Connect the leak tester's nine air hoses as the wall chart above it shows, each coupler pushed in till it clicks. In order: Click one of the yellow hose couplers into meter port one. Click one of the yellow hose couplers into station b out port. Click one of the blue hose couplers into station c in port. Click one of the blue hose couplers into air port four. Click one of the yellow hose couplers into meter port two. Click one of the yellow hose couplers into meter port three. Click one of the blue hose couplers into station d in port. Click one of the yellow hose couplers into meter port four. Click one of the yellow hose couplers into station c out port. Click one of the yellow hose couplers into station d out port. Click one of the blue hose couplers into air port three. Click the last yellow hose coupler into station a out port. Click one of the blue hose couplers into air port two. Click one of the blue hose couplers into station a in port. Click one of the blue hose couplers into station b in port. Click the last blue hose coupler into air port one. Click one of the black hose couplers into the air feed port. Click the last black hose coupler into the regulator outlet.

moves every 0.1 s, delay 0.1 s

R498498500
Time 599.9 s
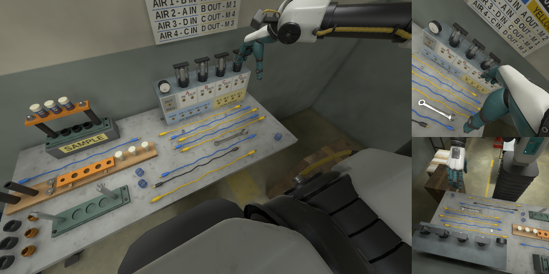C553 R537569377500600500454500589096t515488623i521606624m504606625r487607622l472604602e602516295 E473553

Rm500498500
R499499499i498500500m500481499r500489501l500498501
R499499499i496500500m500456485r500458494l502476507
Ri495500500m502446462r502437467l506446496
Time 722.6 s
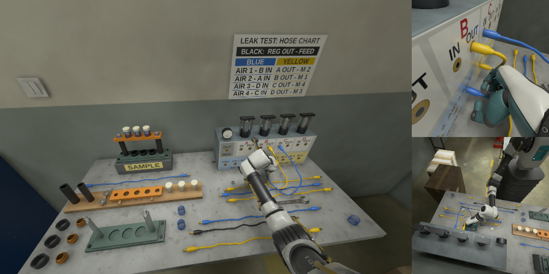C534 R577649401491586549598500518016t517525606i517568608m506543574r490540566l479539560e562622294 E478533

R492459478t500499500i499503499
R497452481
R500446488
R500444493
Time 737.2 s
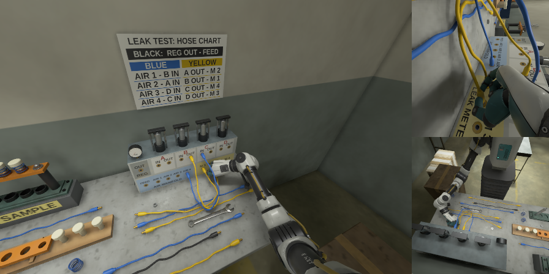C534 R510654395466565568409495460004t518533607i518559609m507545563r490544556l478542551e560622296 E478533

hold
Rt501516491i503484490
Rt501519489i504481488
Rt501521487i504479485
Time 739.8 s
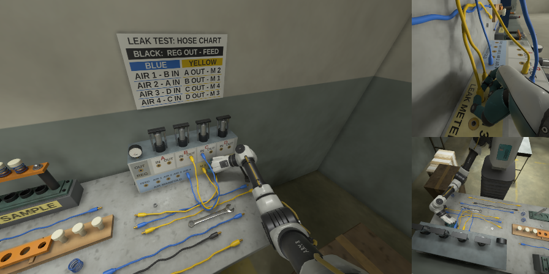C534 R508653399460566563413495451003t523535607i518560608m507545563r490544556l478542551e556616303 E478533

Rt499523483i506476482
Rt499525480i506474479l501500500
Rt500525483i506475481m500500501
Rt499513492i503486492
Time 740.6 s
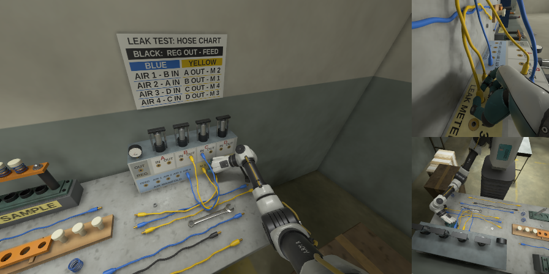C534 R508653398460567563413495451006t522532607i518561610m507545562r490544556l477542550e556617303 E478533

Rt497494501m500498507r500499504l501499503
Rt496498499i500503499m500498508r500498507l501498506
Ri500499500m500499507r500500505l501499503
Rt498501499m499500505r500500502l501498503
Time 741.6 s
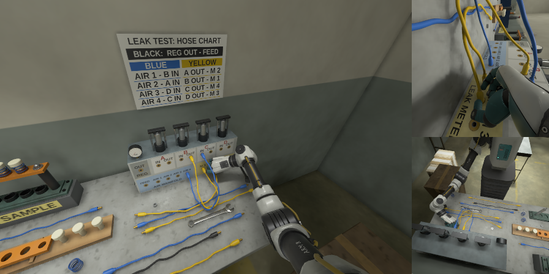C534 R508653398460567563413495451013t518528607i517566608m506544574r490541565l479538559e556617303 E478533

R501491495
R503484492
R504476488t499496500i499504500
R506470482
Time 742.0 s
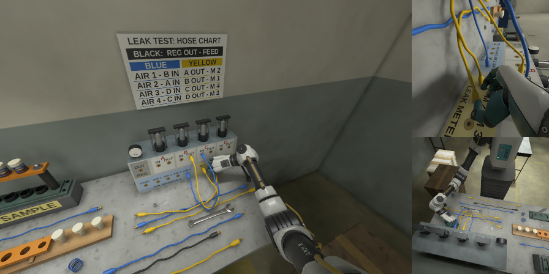C534 R509649396460567563413495451013t518528607i517567608m506544574r490541566l479539559e558617302 E478533

R508465479500501500500
R510462479499507499500
R510459481498513499500
R510460485497519499500
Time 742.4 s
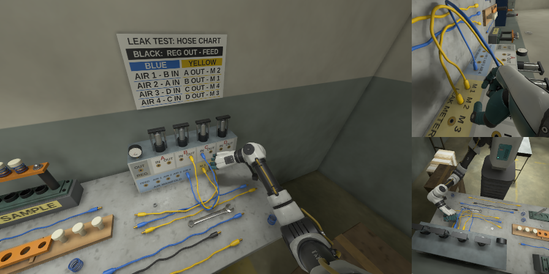C534 R513635389465568565410495457018t517524607i517570608m506544574r490541566l479539559e568618296 E478533

R509461489497524499500
R509463491496527499500
R511468491496528499500
R516480489496528499500
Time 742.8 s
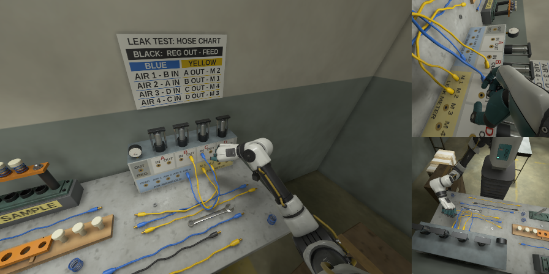C534 R519620385489571569401496489018t517524607i517570608m506544574r490541566l479539559e576618291 E478533

R521492487496529499500
R525506484495529500500
R526514482495528500500
R528519482496528500500
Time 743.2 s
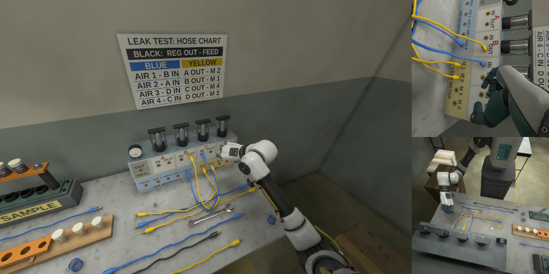C534 R529619380516576563404497528018t517524607i517570608m506544574r490541566l479539559e576622286 E478533

R527520482496528501500
R527523482495530501500
R525525484495530502500
R521530487496530502500
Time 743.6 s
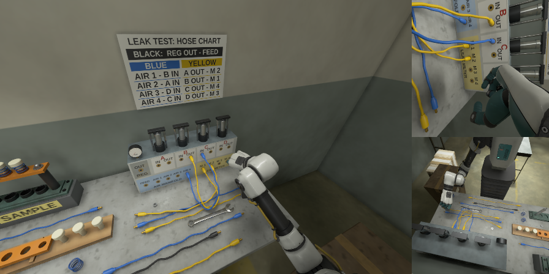C534 R541628372537580548423498563018t517524607i517570608m506544574r490541566l479539559e574627276 E478533

R516533490496529502500
R512537491496526502500
R510535493497522502500
R507529494498515501500
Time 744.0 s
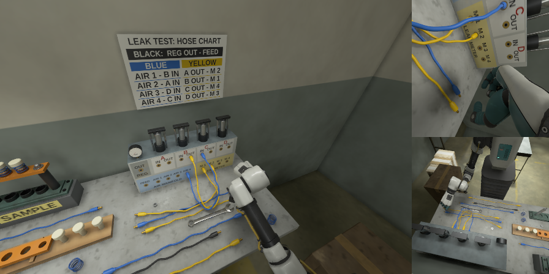C534 R548641368548583528452499588018t517524607i517570608m506544574r490541566l479539559e563634269 E478533

R504518496499508500500
R502509498
hold
hold
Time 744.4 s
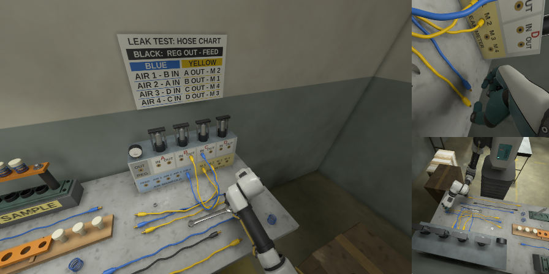C534 R550648367550584521462500592018t517524607i517570608m506544574r490541566l479539559e559636265 E478533

R499499499
hold
R501502499501501498500
R506507500502501494500
R512515501504500489500
R516521502506500486500
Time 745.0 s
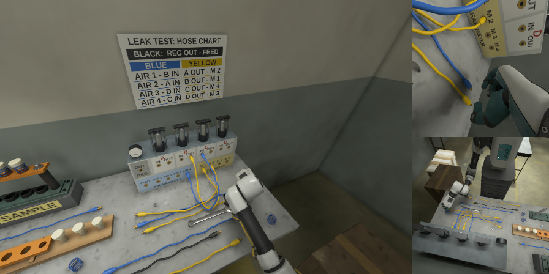C534 R552650367553582522462500593018t517524607i517570608m506544574r490541566l479539559e559636264 E478533

R518524502506500486500
R516523502505500488500
R512519501503500492500
R506511500
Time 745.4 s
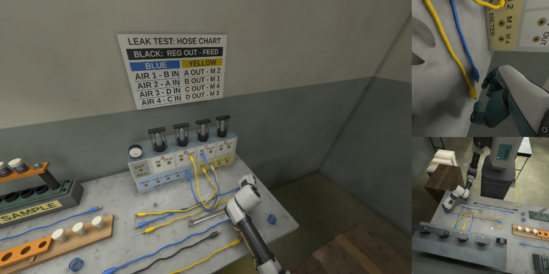C534 R559659368567569527462500593018t517524607i517570608m506544574r490541566l479539559e559637259 E478533

R503504497
R503500493
R503500490
R503500490
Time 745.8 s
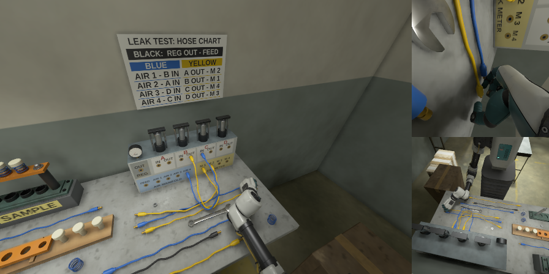C534 R561662367569567528462500593018t517524607i517571608m506544574r490541566l479539559e560637257 E478533

R502502493
R501503496
R500503499
R499501500
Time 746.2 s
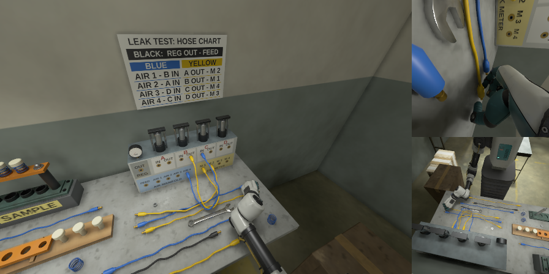C534 R563663364569567528462500593019t517524607i517571608m506544574r490541566l479539559e562637254 E478533

hold
hold
Rt501505500i501495500
hold
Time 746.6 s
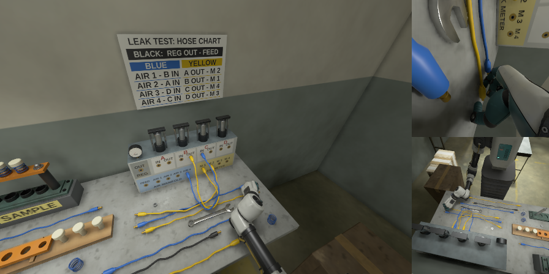C534 R563664364569567528462500593018t517524607i517571608m506544574r490541566l479539559e562637254 E478533

Ri501495500
Ri501495500
Rt500501500i501495500
Rt500502500i500494500
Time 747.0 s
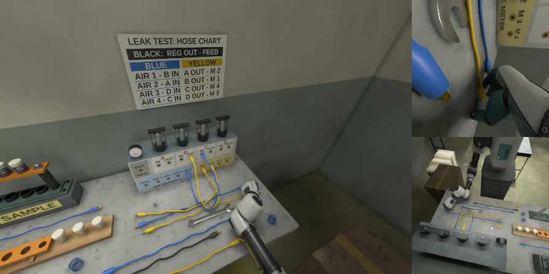C534 R563664364569567528462500593011t518529607i518565608m506544574r490541566l479539559e562637254 E478533

Rt500503500i500494500
Rt500504500i500494500
Rt500500499i500499499
Rt501510494i502489493m500500498r500500499l500500499
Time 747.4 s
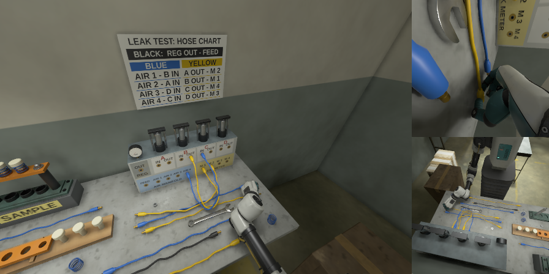C534 R563664364569567528462500593006t517531607i518559609m506543574r490541566l479539559e562637254 E478533

Rt502520488i504481486m500500497r500500497l500500497
Ri504482488m500500497l501500497
Rt502515491i503486491m500500497r500500497
Rt502511494i502489494m500500497r500500497l501501498
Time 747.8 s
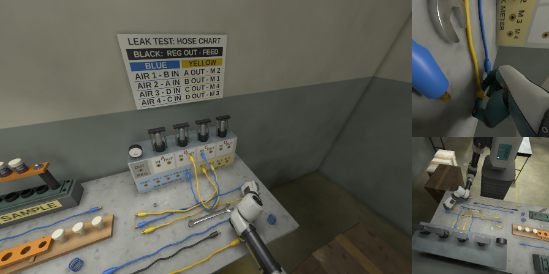C534 R563664364569567528462500593004t517532607i519558608m506544571r490541563l479539557e562637254 E478533

Rm500500497l501501498
Rt501510494m500500497r500500497l500500498
Rt501512493i501488493m500500497l500500498
Rt502515491i502485490m500500497r500501497l500500498
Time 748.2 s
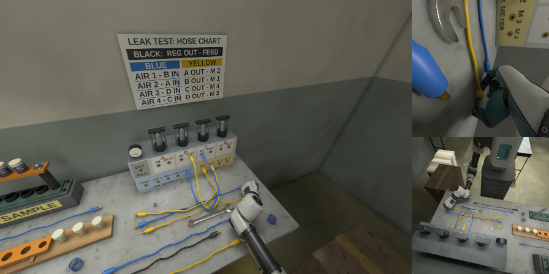C534 R563663364569567528462500593004t518532607i520559608m506544567r490540560l479540554e562637254 E478533

R499498500m500500497l500501498
R499494500t501510494i502489494m500500497r499501498l500501498
R499488500500499500500m500501498r499501498
R498480500501497500500t500511493l500501499
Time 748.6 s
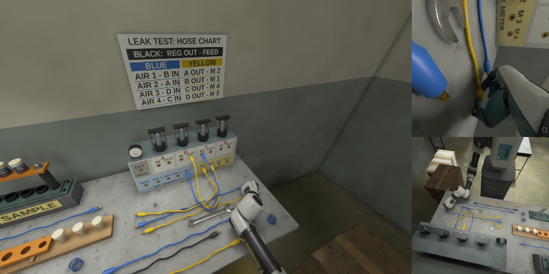C534 R563663364569567528462500593004t519532607i518559608m506544564r490541557l479541552e562637254 E478533

R496475501501491500500r500502499
R493472503501483499500m500501500
R491470504501477499500
R490469505501473499500t501512493i503488493
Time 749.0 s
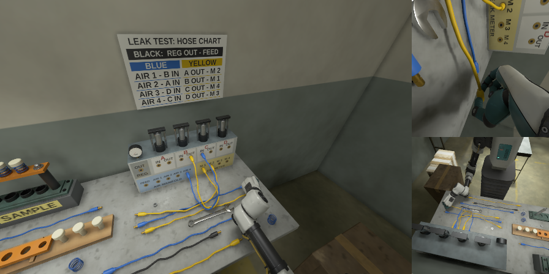C534 R561654365565566537451499587005t518532607i518559608m506545562r490543556l478542551e568635254 E478533

R490469505502471500500t501515491i503485491
R490470505502471500500t501517489i503483489
R488473505501471500500t502520487i501480486
R485477507501471500500t504523484i504477483
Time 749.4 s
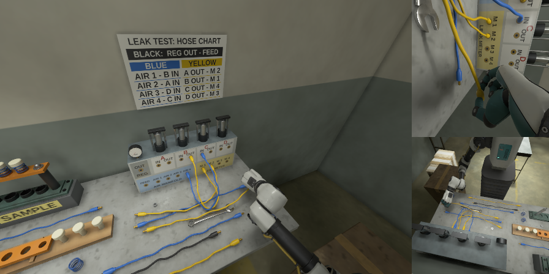C534 R557643368547564560422498562005t517533607i520559608m506545563r490543556l478542551e591621257 E478533

R482483509501472501500t503524483i505476482
R480491511501474501500
R479496513501476501500t502524482i505477482
R479497513501478501500
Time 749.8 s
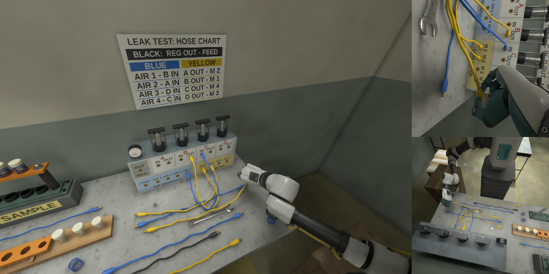C534 R549636372520564574404498528005t519533607i519559608m506545563r490543556l478542551e609599266 E478533

R481498512501480501500
R482499511501480501500
R481500511500479501500
R480500510500478500500
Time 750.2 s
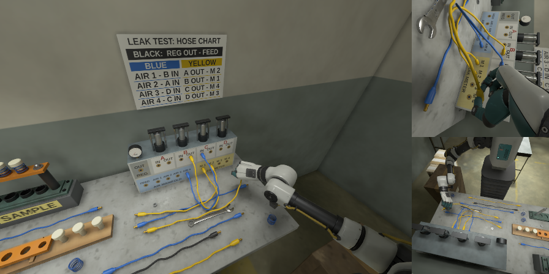C534 R541636377497562578400496500004t520533607i519559608m506545563r490543556l478542551e607599273 E478533

R478500511501478501500
R476503515501477501500
R476509519501479501500
R479518522500486501500
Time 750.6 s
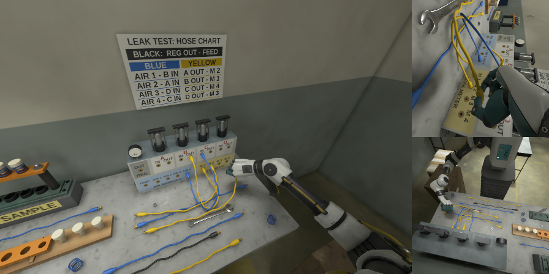C534 R532637382474561575405496470004t520533607i519559608m506545563r490543556l478542551e597606282 E478533

R484526523500493500500t501523482i505477483
R488529521500497500500t501522483i505478484
R491526518t500523482i505477483
R493519515
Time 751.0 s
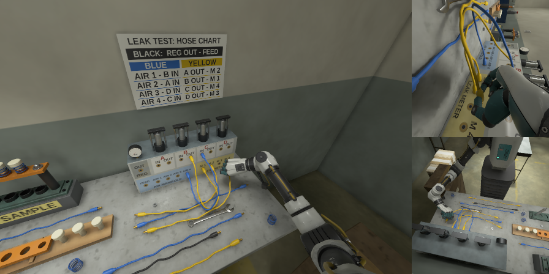C534 R525647391463561570410495457004t520533607i518559608m506545563r490543556l478542551e578616291 E478533

R494512512
R495505509
R497501505t500521484i505479485
Rt499517487i504482488m500500498r500501499l500501499
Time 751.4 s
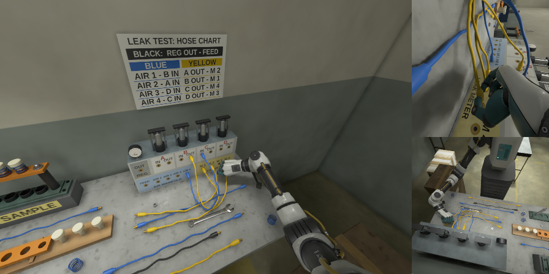C534 R522653396463561570410494457004t520533607i518559608m506545563r490543556l478542551e570617296 E478533

Rt498512491i503486492r500501498
Rt498510492i503488493m500500499r500500499
Rm500500501
R499498499
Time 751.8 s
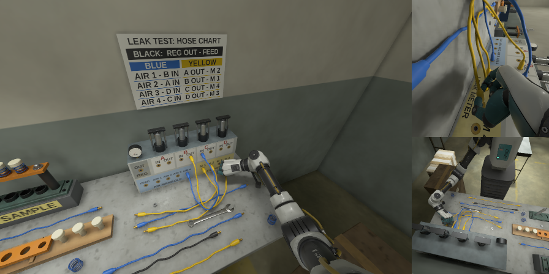C534 R522653397463561570410495457004t519533607i519559608m506545561r490544554l478543550e569617297 E478533

hold
Rt502508495i498489494r499500501l500499501
hold
hold
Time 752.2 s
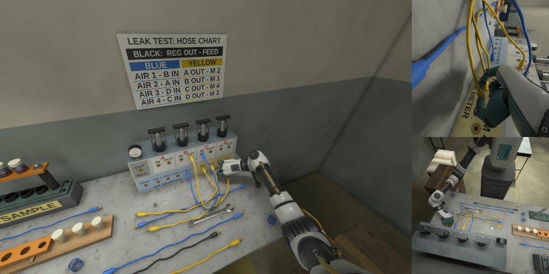C534 R522653397463561570410495457003t516534605i523559608m506545562r490543555l478543550e569617297 E478533

hold
hold
hold
Rt504508495i499488493l501500500
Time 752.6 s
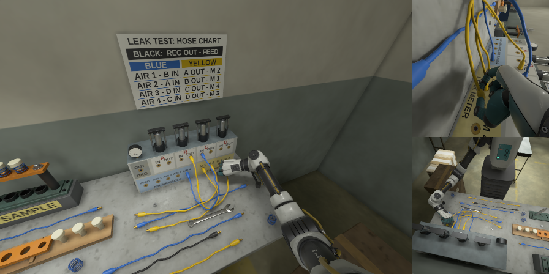C534 R522653397463561570410495457003t516534605i522559609m506545562r489543556l477542551e569617297 E478533

hold
R500498500
R500498503
R500499506
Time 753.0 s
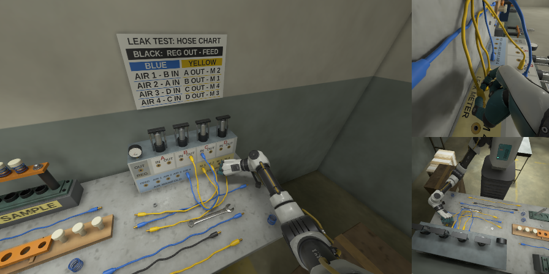C534 R522653398463561570410495457004t519534606i519559608m506545562r489543556l478542551e569617297 E478533

R500500509
R499499509
R498498507
R497498504
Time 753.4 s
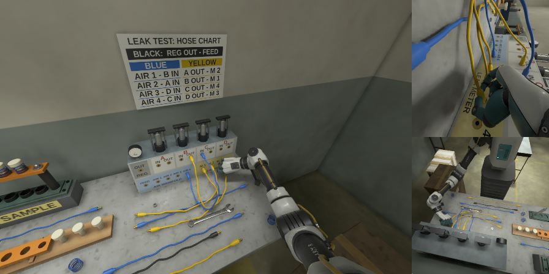C534 R522654401463561570410495457004t519534606i519559608m506545562r489543556l478542551e566615301 E478533

R498497502500501499500t500510494i502487493m500500501
R497496502498503499500t500513493i503485491
R496496502496507498500t500515491i503483489
R495495503495509498500t500518489i503481487
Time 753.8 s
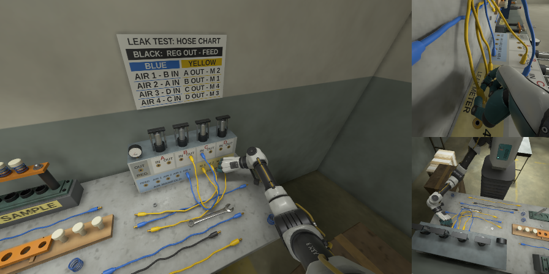C534 R522654402465563570409494459004t520533606i518559607m506545563r489543556l478542551e564615302 E478533

R495495503494510498500t500520487i505479486
R496495503495507498500t500522485i505478484
R496496502498504499500
Rt499522486i505478485
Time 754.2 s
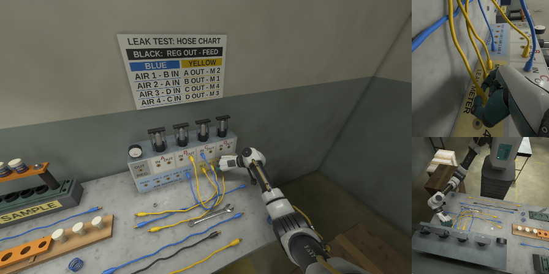C534 R521653402474569568405495470003t522534605i518558607m506545563r489543556l478542551e563617301 E478533

hold
hold
R500497499
R501497496
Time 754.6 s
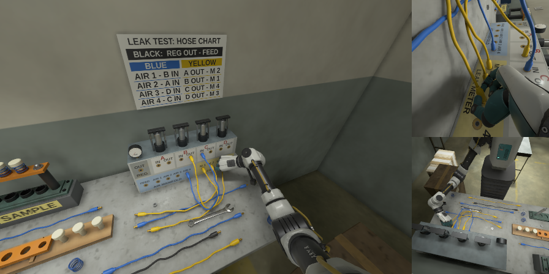C534 R521653402475568568405494471003t522534605i518558607m506545563r489543556l478542551e563618300 E478533

R502498493
R502499492t499520487i505478485
R501498493t498516490i504481488m500500499r500500499l500500499
Rt497512492i503485491m500501498r500501498l500501499
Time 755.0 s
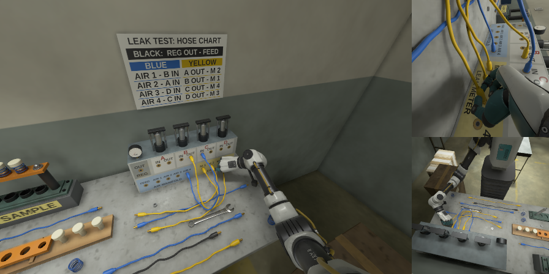C534 R522653400475568569405495471003t521534606i518558608m506545563r489543556l478542551e565618298 E478533

Rt497508495i502488494m500500498r500501499
Rm501500500
Ri503488493m500499501r500500501l501499501
hold
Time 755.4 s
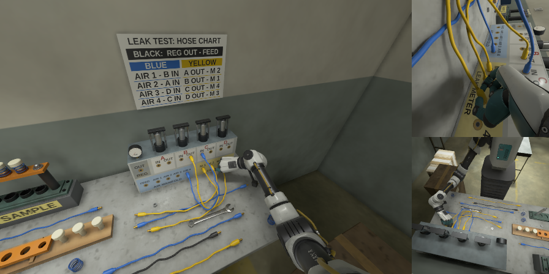C534 R522653400475568569405495471004t518534606i518559608m507546561r490544555l477543550e566619297 E478533

hold
hold
R500498499
hold
